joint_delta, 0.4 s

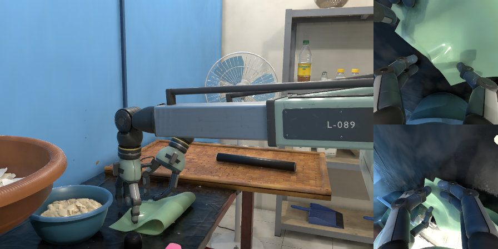R joints 3 80 168 34 -65 139, 704 -78 23, 31 49 -82, -80 -33 -50, 13, tips 0 -17 145, 12 12 145, -12 15 147. L joints -11 85 251 1 -81 -31, 722 30 20, 7 -3 -100, -74 67 -8, 78, tips 0 51 145, 12 -44 146, -12 -44 147. Torso joints 563. Camera 256 807 415, 35 -92 -18, -93 -36 0

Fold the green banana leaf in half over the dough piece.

R510497502504498489507t500500500i500513504m500500500 L501498499503506499493t500492500i500500500m500500500
